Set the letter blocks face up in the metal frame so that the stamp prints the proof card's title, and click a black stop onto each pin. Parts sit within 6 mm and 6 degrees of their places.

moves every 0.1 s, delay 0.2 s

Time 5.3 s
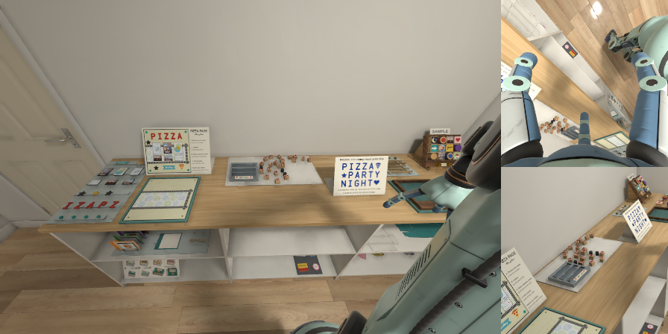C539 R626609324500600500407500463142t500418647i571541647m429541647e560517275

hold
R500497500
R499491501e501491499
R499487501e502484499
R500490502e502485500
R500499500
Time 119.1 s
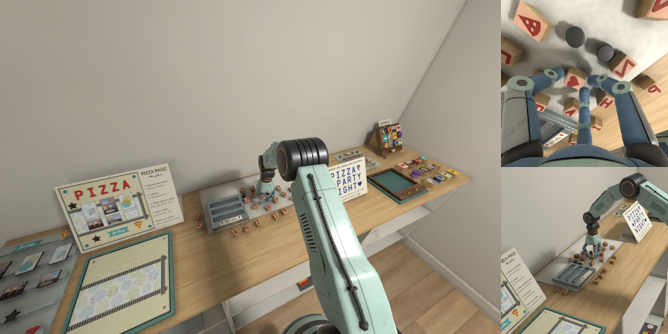C539 R521679404500600500551500414029t500459647i512507647m489506647e532564336

Rt500504500i498499500
Rt500505499i497498499m503498499
Rt500507499i496497498
Rt500508499i495496498m504496498
Rt500509498i496495498m503495498
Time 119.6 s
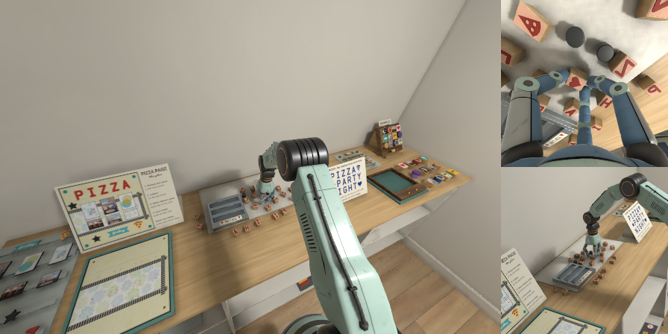C539 R521679404500600500551500414021t500465647i509506647m491506647e532564336

Ri498494498m502494498
Rt500509497i499494498
hold
hold
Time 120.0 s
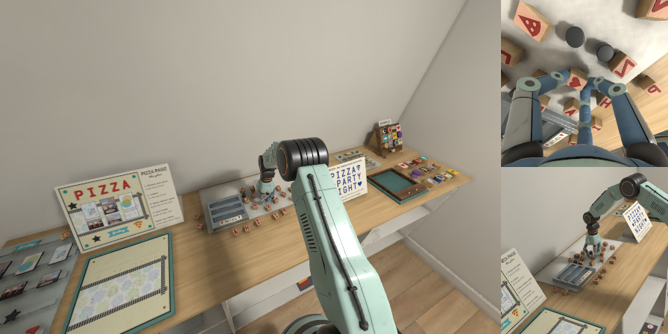C539 R521679404500600500551500414019t500466647i507506647m492506647e532564336

R500494500
R500487500
R500480500
R500478500500499500500
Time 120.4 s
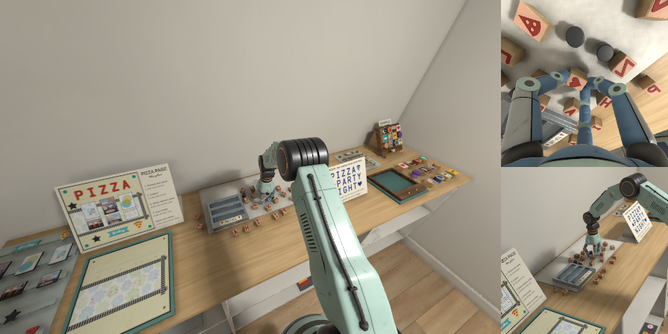C539 R521678404500600500551500414019t500466647i507506647m492506647e532563335

R496482500500492500500
R492487501500483500500
R486492503500473500500
R482496503500464500500
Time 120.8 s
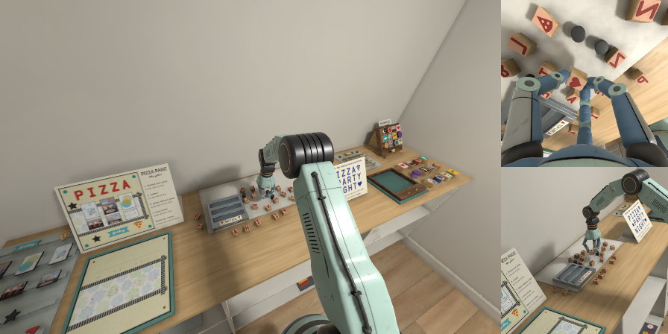C539 R520669404500600500558500418019t500466647i507506647m492506647e531558333

R479498503500457500500
R478499503500455500500
R477500504500452501500
R477500504500452501500
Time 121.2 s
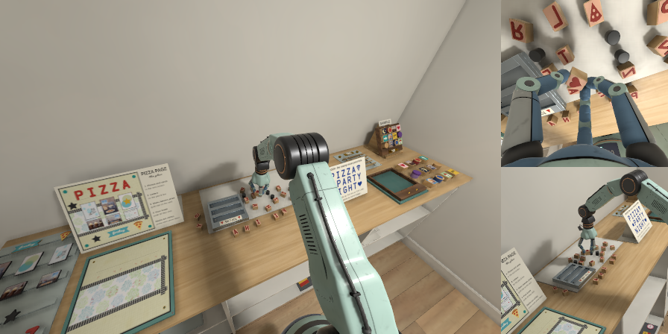C539 R514667405500600500588500453019t500466647i507506647m492506647e529559333

R477500503500452500500
R477500503500453500500
R477500504500453500500
R477501503500453500500
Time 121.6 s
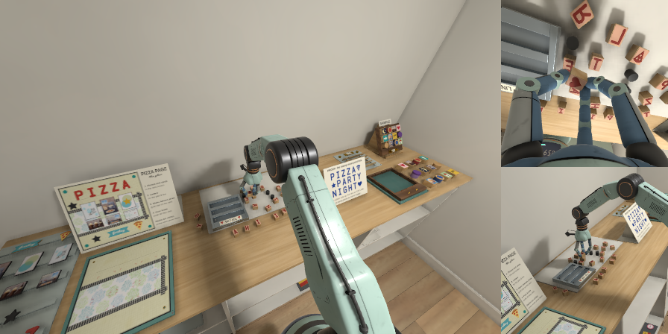C539 R503667407500600500595500531019t500466647i507506647m492506647e523564334

R477500503500452501500
R477500503500452501500
R478501504501453501500
R477501504501453500500
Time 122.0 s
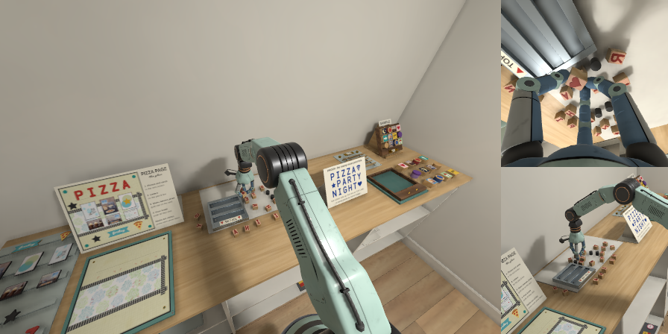C539 R493667408500600500551500586019t500466647i507506647m492506647e518569334

R479502503500458500500
R482502502500463500500
R487502502500473500500
R492500502500483500500
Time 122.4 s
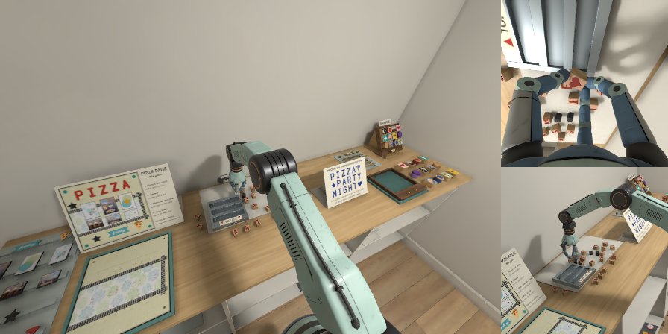C539 R483668410500600500488500599019t500466647i507506647m492506647e513574335

R496500501500491500500
hold
hold
hold
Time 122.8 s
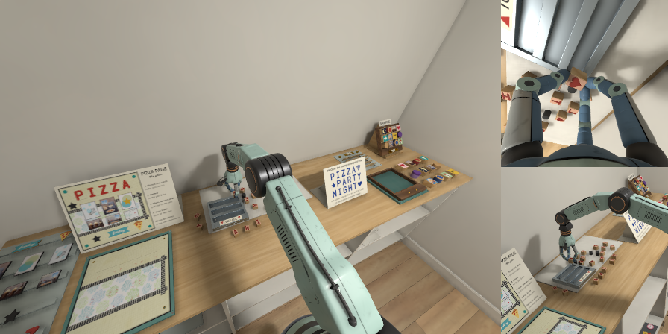C539 R480668411500600500466500594019t500466647i507506647m492506647e512576335

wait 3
R500500499
R502501496501499501500
R503501495
R502502497
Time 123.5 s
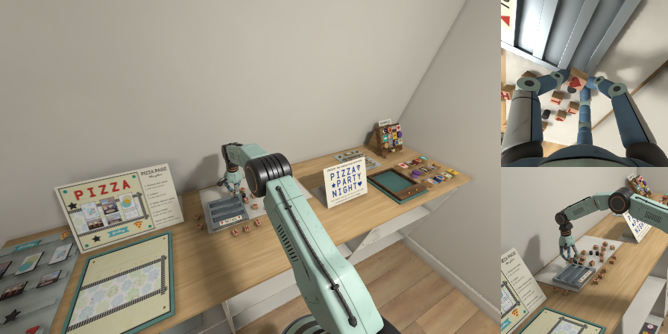C539 R480668410500600501465499594019t500466647i507506647m492506647e512574335

R500504499
R500506500
R500506500
R500506500
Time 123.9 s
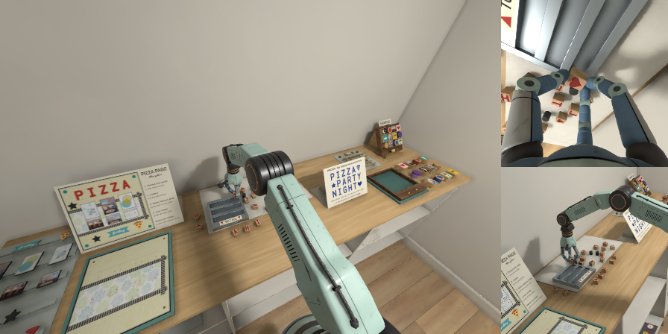C539 R481670409499600501465499594019t500466647i507506647m492506647e513574335

R500506500
R500506500
R500505500
R500505500
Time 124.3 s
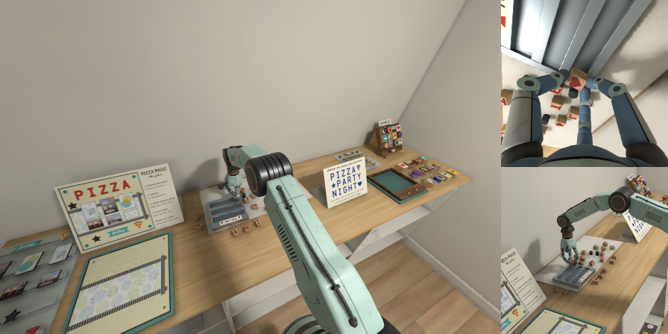C539 R481672409499600501465499594019t500466647i507506647m492506647e512575335

R500504500
R501504500
R502505501
R502504501
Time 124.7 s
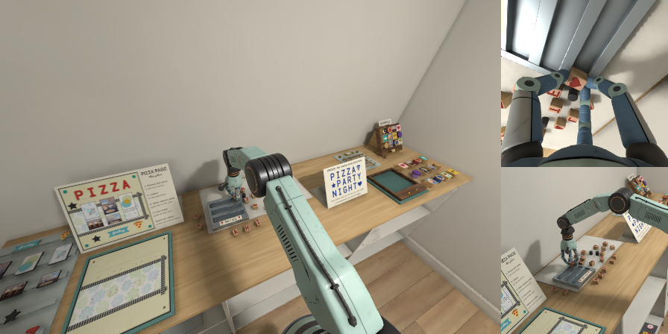C539 R481674409499600501465499594019t500466647i507506647m492506647e512576336

R501502501
R500501500
hold
hold
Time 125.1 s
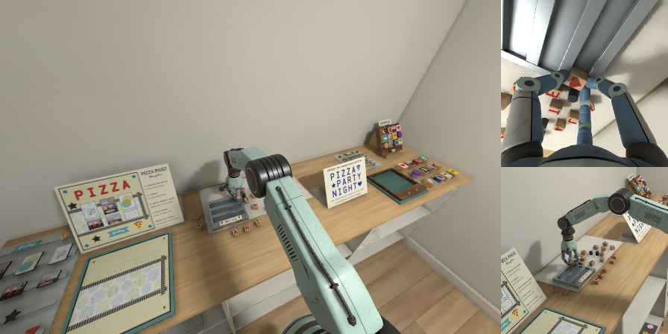C539 R481675409499600501465499594019t500466647i507506647m492506647e512577336

hold
Rt500485500i506503500m494503500
Rt500478499i509505500m491505500
Rt500478498i508505499m492505499
Rt500496499i503502500m497502500
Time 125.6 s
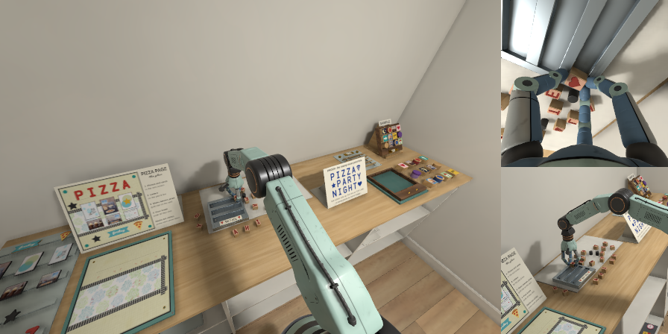C539 R481676409499600501465499594033t500454647i511507646m488507646e512577336

Rt500508500i498499500m502499500
Rt500511501i497498501m503497501
Rt500507501
Ri499498500
